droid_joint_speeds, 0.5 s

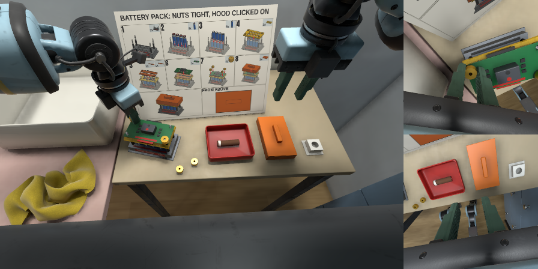R joints 119 45 -76 115 -82 103 70, 447 -194 1021, 1 1 -100, 0 -100 -1, 35. L joints 122 37 -103 102 -88 79 16, 506 168 893, 1 -1 -100, -74 -67 0, 18. Torso joints 406. Base. Head -3 58. Camera 183 -4 1297, 53 -3 -84, -5 -100 0

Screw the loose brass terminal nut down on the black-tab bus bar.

[-0.01, 0.00, 0.00, 0.00, -0.01, 0.00, 0.00, 0.68, -0.03, 0.00, 0.03, -0.01, -0.01, 0.02, -2.17, 0.89, 0.002, 0.000, 0.000, 0.000, 0.00, 0.00]
